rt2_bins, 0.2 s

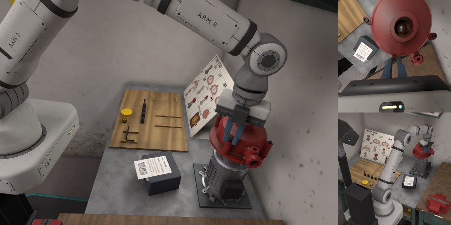R 678 -21 292, 0 0 -100, 92 -38 0, 13. Base. Camera 507 -429 637, 1 82 -58, 99 7 11

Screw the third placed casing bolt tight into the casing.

0 130 128 129 128 128 203 254 128 128 128
